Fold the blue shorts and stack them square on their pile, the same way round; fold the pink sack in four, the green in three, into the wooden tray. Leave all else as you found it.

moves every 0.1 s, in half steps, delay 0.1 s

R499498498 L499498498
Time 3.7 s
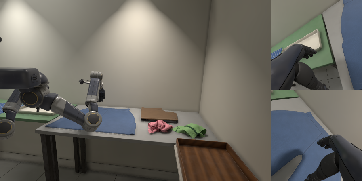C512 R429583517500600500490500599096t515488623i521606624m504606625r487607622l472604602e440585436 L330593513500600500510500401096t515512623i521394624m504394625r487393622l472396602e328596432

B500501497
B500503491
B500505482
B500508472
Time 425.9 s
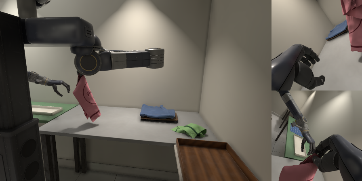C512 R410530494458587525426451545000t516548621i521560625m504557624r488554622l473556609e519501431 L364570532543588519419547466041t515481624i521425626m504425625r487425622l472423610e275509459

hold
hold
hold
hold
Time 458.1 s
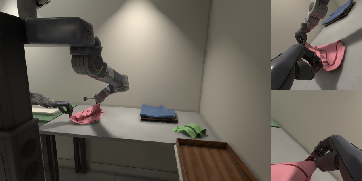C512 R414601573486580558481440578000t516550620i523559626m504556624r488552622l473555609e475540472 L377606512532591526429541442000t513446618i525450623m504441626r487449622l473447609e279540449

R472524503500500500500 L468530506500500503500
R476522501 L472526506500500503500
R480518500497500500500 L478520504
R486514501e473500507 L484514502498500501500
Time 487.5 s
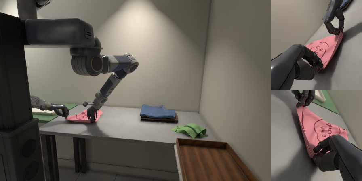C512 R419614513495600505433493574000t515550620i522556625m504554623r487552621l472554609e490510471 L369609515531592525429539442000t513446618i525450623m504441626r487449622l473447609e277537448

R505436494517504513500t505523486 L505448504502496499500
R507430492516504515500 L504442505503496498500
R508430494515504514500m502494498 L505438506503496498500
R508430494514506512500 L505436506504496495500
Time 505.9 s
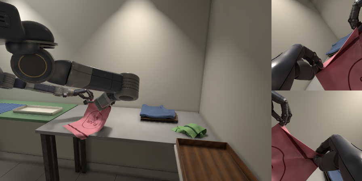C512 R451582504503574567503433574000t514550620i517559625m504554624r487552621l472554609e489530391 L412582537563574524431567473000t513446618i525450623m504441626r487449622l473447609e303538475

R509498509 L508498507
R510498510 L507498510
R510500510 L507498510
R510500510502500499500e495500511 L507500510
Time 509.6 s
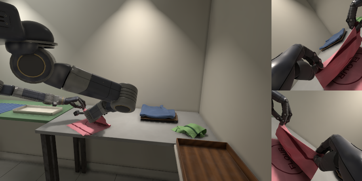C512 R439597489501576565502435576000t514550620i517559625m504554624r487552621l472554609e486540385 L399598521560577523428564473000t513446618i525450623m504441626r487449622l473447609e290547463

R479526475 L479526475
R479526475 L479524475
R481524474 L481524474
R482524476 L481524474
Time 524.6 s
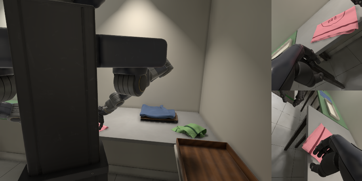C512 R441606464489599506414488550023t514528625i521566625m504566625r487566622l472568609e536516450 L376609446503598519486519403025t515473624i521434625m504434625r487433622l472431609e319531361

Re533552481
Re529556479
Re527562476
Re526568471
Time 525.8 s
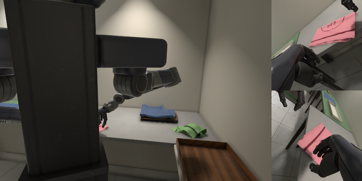C512 R445605473491600504409490540026t515526625i521567625m504567625r487568622l472570609e541519447 L391611449501596526495526404028t514475624i521432625m504432625r487431622l472429609e326554366

R506498532500488497500i500501500r500501500 L554508505512492499500e540568518
R506500532498486497500t500498500i500502500r500502500l500502500 L554510505512492499500t500502500i500498500m500498500r500498500l501498500e545566517
R505504531498486497500 L555512507514492499500t500502500
R504508529499486496500t500498500i500502500m500502500r500502500l500502500 L555516504516494501500t500503500i500498500m500498500r500498500l500497500
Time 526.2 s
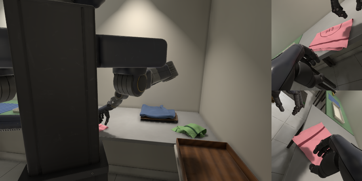C512 R446605481493600502405493531030t515524625i521569625m504569626r487570622l472572609e540523447 L402613451500594535502535406032t515477624i521430625m504429625r487429622l473427609e335569370

R502510530499486496500t500499500 L554516503518494501500
R501512532499486496500t500498500i500501500r500501500l500502500 L554518503520494500500t500503500i500497500m500497500r500497499l500497500
R499514533499486496500i500501500r500501500 L552520504521494502500
R500514530499486496500i500501500m500501500r500501500 L550520503521496502500t500502500i500498500m500498500r500498500l500498500
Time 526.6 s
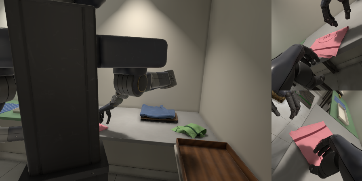C512 R447608488496600501402496521033t515523624i521571626m504571626r487571622l472574609e537532449 L414617453497588547506547412038t515480624i521427625m504427625r487426621l472424609e347581371

R499514526499488496500e475516516 L541518502518496501500
R497510520501492494500i500501500r500501500 L533514501516498501500t500501500i500499500m500499500r500499500l500499500
R497508512500494497500 L523508501513498501500
R498504507502496499500 L514504499
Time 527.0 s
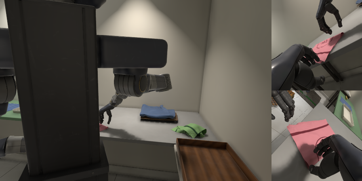C512 R446611494499600500401500512035t515522624i521572626m503572626r487573622l472574609e533535452 L423620455494580559507559420041t515481624i522425625m504425625r487425621l472422609e356587371

L506502498
hold
R500498497500500500500
hold
hold
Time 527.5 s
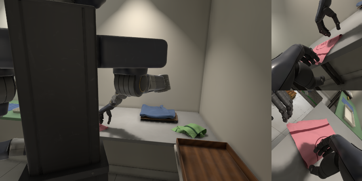C512 R446611494500600500401500512035t515522624i521572626m503572626r487573622l472574609e533535452 L424621455494580559507560420041t515481624i522425625m504425625r487425621l472422609e357587371

hold
hold
R499498498 L496498498
hold
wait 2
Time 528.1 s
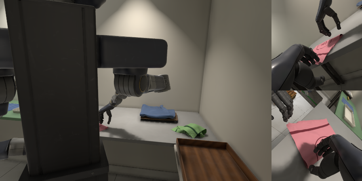C512 R446611494500600500401500512035t515522624i521572626m503572626r487573622l472574609e533535452 L423621455494580559507560420041t515481624i522425625m504425625r487424621l472422609e356587371

L498498501
R502500499i500499500 L498498504
R503502500 L498498507502500499500
R504504502r500499500 L497498510
R506506501 L495500514
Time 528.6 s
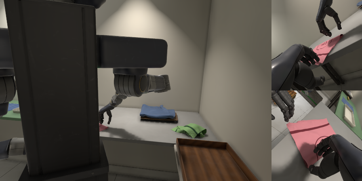C512 R447612495500600500401500512035t515522624i521571626m503572626r487573622l472574609e533536452 L423620456495580560508560420041t515481624i522425625m504425625r487425621l472422609e356587371

R506508501499500498500t500502500i500499500m501499500r500498500l500499500 L495500516
R504508502t500501500r500499500 L496498518e500494510
R500508500r500499500 L497498517e501496512
R500508497m500499500 L497498517
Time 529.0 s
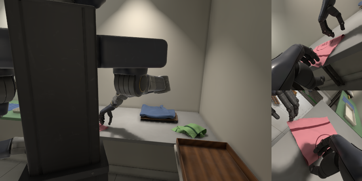C512 R448613495500600499401500512033t515523624i521571626m504571626r487571622l472573609e532537452 L422620460495580560508560421041t515481624i522425625m504425625r487424621l472422609e357587373

R500508497t500501500i500499500r500499500l500499500 L497500517
R500506500 L497498517
R499506498t500502500i500499500m500499500 L500498517
R499506498t500501500 L501498514
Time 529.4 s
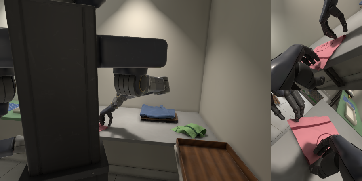C512 R448615496500600499401500512031t515524625i521570625m504570626r487570622l472573609e532538451 L422620464495580560508560420041t515481624i522425625m504425625r487424621l472422609e358587374

R499506498 L498498511
R496504498 L499498508
L499498506
hold
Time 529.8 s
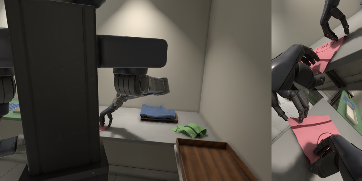C512 R448617496500600499401500512030t515524625i521569625m504569625r487570622l472573609e531539452 L422620467494580560508560420041t515481624i522425625m504425625r487424621l472422609e359587375

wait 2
Lt500497500i499501500r500502500l500502500
Lt501492499i499504500m501502500
Lt500497500i500501500m500501500
Lt501492499i500504500m500503500
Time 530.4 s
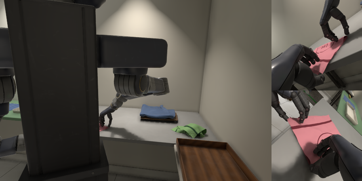C512 R448617496500600499401500512030t515524625i521569625m504569625r487570622l472573609e531539452 L422620467495580560508560421035t515476624i521427625m504426625r487426621l472424609e359587375

Lt500501500i500501500m500500501r500503500l500503500
Lt500495499i500504499m500502500
Lt499501501i500503500m500503500l500503500
Lt500497500m500502499r500505500l500505500
Lt501487497i500507499m500504499r500505500l500505500
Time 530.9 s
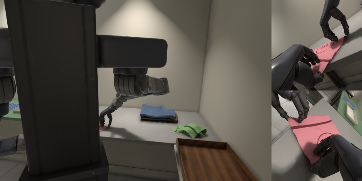C512 R448617496500600499401500512030t515524625i521569625m504569625r487570622l472573609e531539452 L422620467495580560508560421028t515473624i521432625m504429625r487430621l472429609e359587375

Lt500499500i500501500m500501500r500504500l500504500
Lt500495499i500504499m500503500r500503500l500503500
Lt499506502i500498501m500499501
Lt500496499i500503500m500501500r500502500l500502500
Lt500505501i500499500m500502500r500498500l500498500
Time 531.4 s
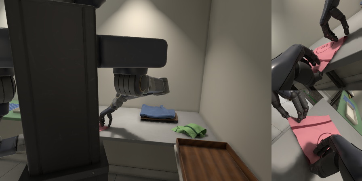C512 R448617496500600499401500512030t515524625i521569625m504569625r487570622l472573609e531539452 L422620467495580560508560421020t515469623i521435625m504431625r487436621l472434609e359587375

Lt500501501i500501500m500505500r501500500l501500500
Lm500499500r500503500l500503500
Lt501491498i500505499m500501499l500504500
Lt499500500i500501500m500502500r499500500l500499500
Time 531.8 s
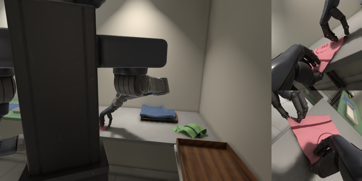C512 R448617496500600499401500512030t515524625i521569625m504569625r487570622l472573609e531539452 L422620467495580560508560421018t516468624i521437625m504433625r487438621l472436609e359587375

Lt500494499i500502500m500503500r500502500l500502500
Lt501485495i500507498m500505499
Lt503474489i499513495m500507497r500503500l500504500
Lt502482492i499510496m500506498r500503500l500503500
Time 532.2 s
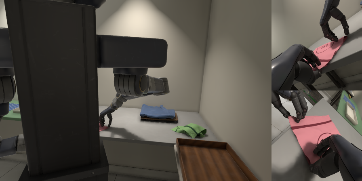C512 R448617496500600499401500512030t515524625i521569625m504569625r487570622l472573609e531539452 L422620467495580560508560421000t516456620i521442624m504439624r487439621l472438609e359587375

Lt502485493i500510497m500505499
Lt503485493i500511496
Lt503479489i500515494m501506498r500502500l500501500
Lt503478489i499516494m501507498r500502500l500502500
Lt503478488i499517493m501508497r500502500
Lt503477487i498518493r500502500l500502500
Li498519493m500509497r500502500l500502500
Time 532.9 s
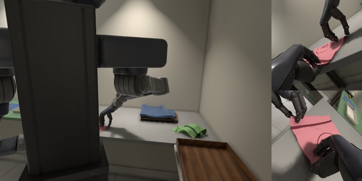C512 R448617496500600499401500512030t515524625i521569625m504569625r487570622l472573609e531539452 L422620467494580560508560421000t516453620i521441625m505441624r487444621l472442609e359587375

hold
Lt504476486i500519492r500501500
Li501520492m500509496r500501500l501501500
Lt505475486r500501500
Ll500501500
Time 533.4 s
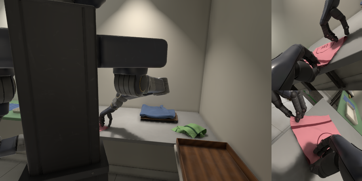C512 R448617496500600499401500512030t515524625i521569625m504569625r487570622l472573609e531539452 L422620467495580560508560421000t515453620i520442625m504442625r487446621l473444609e359587375

Lm501510496r500501500l500501500
Lt504475486l500501500
Lr500501500
Li499521491l500501500
R500500497
R500502497t500499500i500501500m500501500
R502502499503500500500 Lt506475485
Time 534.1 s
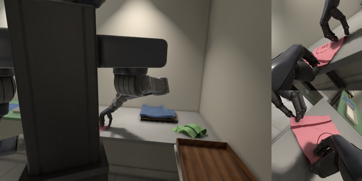C512 R448617495500600499401500512030t515524625i521569625m504569625r487570622l472573609e531540451 L422620467495580560508560421000t513453621i516442625m504442625r487447621l472446609e359587375

R502502499r500501500
R503502498
hold
hold
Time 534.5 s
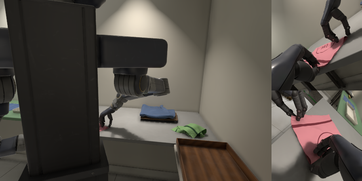C512 R448618496500600501401500512032t515524625i521570626m504570626r487571622l472573609e532540451 L422620467494580560508560421000t513453621i516442625m504442625r487447621l472446609e359587375

hold
R499502498
R499508498
R499512498
R499512498
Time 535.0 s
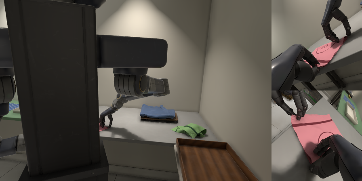C512 R448619496500600501401500512031t515524625i521570625m504570625r487571622l472573609e532541451 L422620467494580560508560421000t513453621i516442625m504442625r487447621l472446609e359587375

R500512497
hold
R502510499
R502508499i500502501m499502501
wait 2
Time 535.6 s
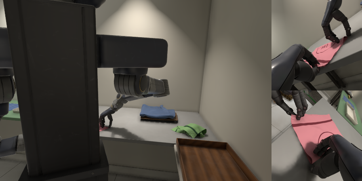C512 R448619496499600501401499512031t515523624i521569625m504570625r487571622l472573609e532542451 L422620467494580560508560421000t513453621i516442625m504442625r487447621l472446609e359587375

Rm500502501
Ri500503500m500503501
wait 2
Ri500503501
R500506497t500503499i500501500m500501500r500494500l501494500
Rt501508499i500497500m500498500
Rt501515496i500493498m500496499
Rt502523493i500488497m500494498
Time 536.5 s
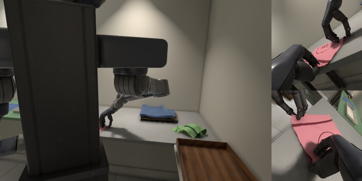C512 R448619496499600501401499512025t515529624i521569625m504569625r487566622l473567609e532542451 L422620467494580560508560421000t513453621i516442625m504442625r487447621l472446609e359587375

Rt503530487i499483495m500491497r500498500l500499500
R503506498t503521490m500492498r500497500l500498500
Rt501511495r500496500l500497500
R503506500t501505499i500491498m500498501l500496500
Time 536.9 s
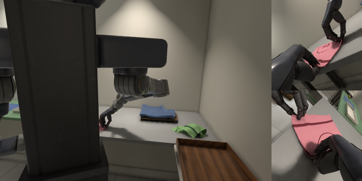C512 R448619495499600501401499512000t516548617i520561623m504559622r487563622l473565609e532542451 L422620467494580560508560421000t513453621i516442625m504442625r487447621l472446609e359587375

Rt501501501i500493499m500501502r500497500l500496500
R503508500t500497503i500495500r500497500l500497500
Rt500496503i500496500r500497500l500497500
Rt500494503i500498500r500497500
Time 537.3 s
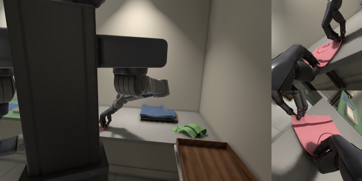C512 R447619496499600501401499512001t516543622i521559624m504559624r487558622l473560609e532542451 L422620467495580560508560421000t513453621i516442625m504442625r487447621l472446609e359587375

R504508499t500498501i500497500m500499501l500498500
Rr500498500l500498500
Rt501506498i500495499m500498500
Rt501509496i500493498m500497499r500498500
Rt502516493i499489496m500495498l500499500
Rt502517492i499488496m500495498
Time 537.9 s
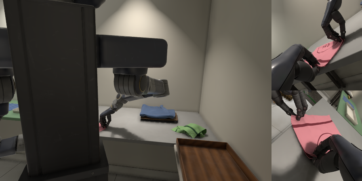C512 R447619496499600501401499512000t516545621i521558624m504555623r487555622l472557609e532542451 L422620467495580560508560421000t513453621i516442625m504442625r487447621l472446609e359587375

Rt503523488i499484494m501495498l500499500
Rt504524486i499482493m501495498r500499500l500499500
Rt504525486i499481493l500499500
Rm500494498r500499500l500499500
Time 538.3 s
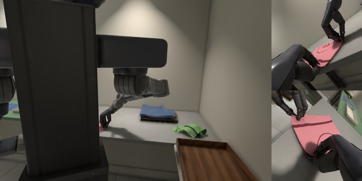C512 R447619495499600500401499512000t515546621i520559625m505554623r487554622l472556609e532542451 L422620467495580560508560421000t513453621i516441625m504442625r487447621l472446609e359587375

Ri500480492r500499500l500499500
Rt504526486r500498500l500498500
Rt504526485m500494497
Ri498479492l500498500
Rr500499500
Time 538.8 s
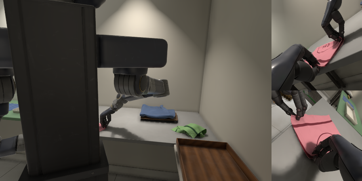C512 R448619496499600501401499512000t516548620i523558625m504549622r487552622l472554609e532542451 L422620467494580560508560421000t513453621i516442625m504442625r487447621l472446609e359587375

hold
Rt504519489i491486494m501496499r500499500l500499500
Rt504516491r500499500
Ri492487494m501494498r500499500
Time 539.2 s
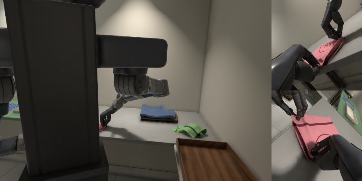C512 R447619495499600500401499512000t514559616i527552624m504552623r487551622l472553609e532542451 L422620467495580560508560421000t513453621i516441625m504442625r487447621l472446609e359587375

Ri493485493
Ri494483492r500499500l500499500
hold
hold
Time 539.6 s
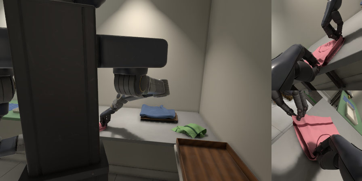C512 R448619496499600501401499512000t516563614i525549623m504551623r487550622l472552609e531542451 L422620467495580560508560421000t513453621i516442625m504442625r487447621l472446609e359587375

Rt503507495i495494497m500495498
hold
Ri497493497
Rt505507496i499491496
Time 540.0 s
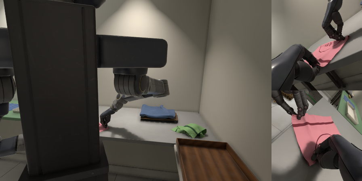C512 R448620495500600500401500512000t513565613i520546621m503549622r487550622l472551609e531542451 L422620467494580560508560421000t513453621i516441625m504442625r487447621l472446609e359587375

hold
Rr500499500
R499498498t504508495l500499500
R500498497
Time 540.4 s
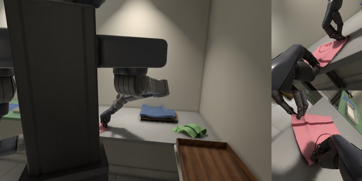C512 R448620496500600501401500512000t515565613i523544621m504548622r487549622l472551609e531542451 L422620467494580560508560421000t513453621i516442625m504442625r487447621l472446609e359587375

R500498497m501496498
hold
hold
R499492498 L499498498
R499484498t503505497i497494497
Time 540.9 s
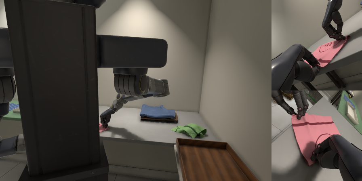C512 R448619496500600501401500512000t515565613i523544621m504548622r487549622l472551609e532541451 L422620467494580560508560421000t513453621i516442625m504442625r487447621l472446609e359587375

R499478498t502498502i497497499m500499500r500502500l500502500 L499500498
R499476496t501483508i499504502m500505502r500506500l500505500
R500482497500498500500t501471511i501512503m500510503r500508500l500509500
R499488498500496500500t501472511m500508502r500507500l500506500
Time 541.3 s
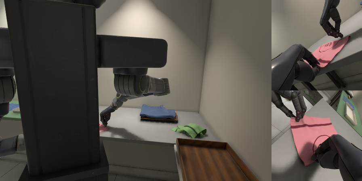C512 R448615495500600501401500511000t514564614i521547623m503549623r487552622l472554609e533539451 L422620467494580560508560421000t513453621i516442625m504442625r487447621l472446609e359587375

R497492500500492500500t500468512i502514502m499511502r500508500l500506500
R499494498500490500500t499470513i502512502m500510503r500503500
R498496497500486500500t499468512i503517502m499513502r500506500l500507500
R498496497500482500500t498471510i502512502m500508502r500501500l501502500
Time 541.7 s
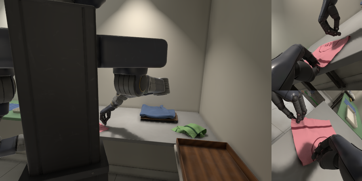C512 R448614496500600501400500503000t514560616i522551621m503555623r487561622l472562609e532540451 L422620467494580560508560421000t513453621i516442625m504442625r487447621l472446609e359587375

R497494500500478500500t499470509i503517503m500512502r500506500l501506500
R497494500500476500500t499475506i502508502m500505501r500501500l500501500e479502513
R496496498500472500500t500486501i500508501m500507500r500506500l500506500
R498498497500468500500t500494500i499502501m501502500r500502500l500502500
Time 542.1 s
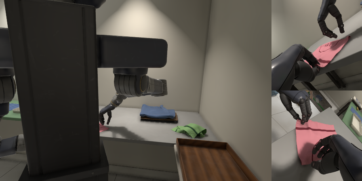C512 R447613496500600500401500488019t512530625i525565624m503565625r487565622l472566609e528541453 L422620467494580560508560421000t513453621i516442625m504442625r487447621l472446609e359587375

R496498498500466500500t501493500i499506501m501506500r500506500l500506500
R496498498500464500500t501497500i498503501m501503501r500503500l500504500
R496498498499466498500t501495499i498504500m500505500r500505500l500505500
R496498498499472498500t501497500e465494516
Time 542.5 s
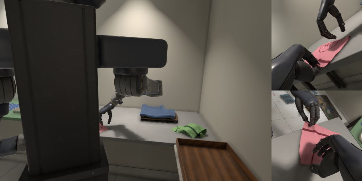C512 R447613496499600500407499462033t513523625i523571625m504570625r487570622l472572610e521543456 L422620467494580560508560421000t513453621i516442625m504442625r487447621l472446609e359587375

R499498498502478499500t501497500i499502500r500503500l500503500
R499498498500484500500m500501500
R499498498500490500500t501500500i499501501
R500500497
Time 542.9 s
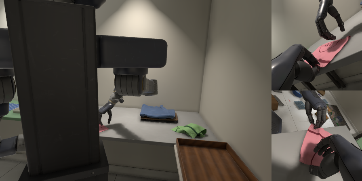C512 R446612496500600500415500448038t514520625i522574625m504573625r487574622l472576610e517542458 L422620467494580560508560421000t513453621i516442625m504442625r487447621l472446609e359587375

hold
hold
hold
R501500494
R501502492
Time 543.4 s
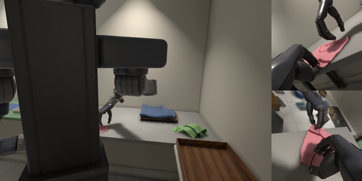C512 R447613495500600500415500448038t515520625i521574626m504573625r487574622l472576610e517542458 L422620467495580560508560421000t513453621i516442625m504442625r487447621l472446609e359587375

R503504488
R505506486500502500500
R503510488
R501512492
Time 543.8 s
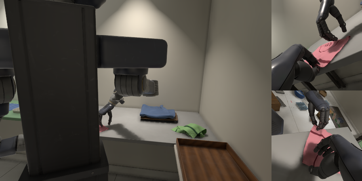C512 R447614493500600500414500448038t515520625i521574626m504573625r487574622l472576610e519543457 L422620467494580560508560421000t513453621i516442625m504442625r487447621l472446609e359587375

R501514494
R500512497
R499510498
R499508498
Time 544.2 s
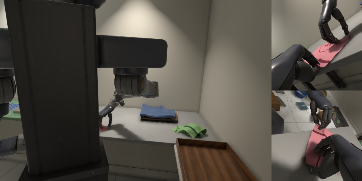C512 R448617493500600500414500448038t515520625i521574626m504573625r487574622l472576610e519545456 L422620467494580560508560421000t513453621i516442625m504442625r487447621l472446609e359587375

hold
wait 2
R499500498
R499506498
R500510497
